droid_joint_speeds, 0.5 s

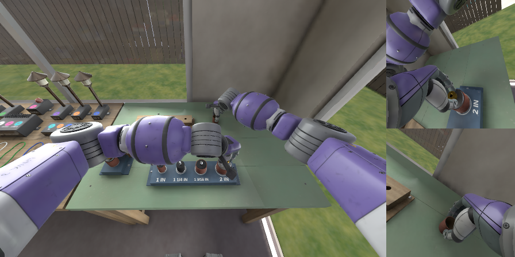R joints 86 22 -75 59 41 -52 46, 679 -128 35, 0 0 -100, 100 0 0, 29, tips 15 26 124, 23 70 125, 7 70 124, -10 40 63. L joints 86 18 -86 116 38 -71 49, 379 -119 100, 0 0 -100, -64 77 0, 17, tips 16 -30 124, 24 -62 125, 5 -63 124, -10 -43 56. Torso joints 462. Base. Head 0 48. Camera 150 0 528, 67 0 -74, 0 -100 0

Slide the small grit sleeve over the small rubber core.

[0.00, 0.00, 0.00, 0.00, 0.00, 0.00, 0.00, 0.86, 0.000, 0.000, 0.000, 0.001, -0.002, 0.000, -0.001, -0.003, 0.000, 0.000, 0.002, -0.008, 0.00, 0.00, 0.00, 0.00, 0.00, 0.00, 0.00, 0.98, 0.000, 0.000, 0.000, 0.000, 0.000, 0.000, 0.000, 0.000, 0.000, 0.000, 0.000, 0.000, 0.000, 0.000, 0.000, 0.000, 0.00, 0.00]
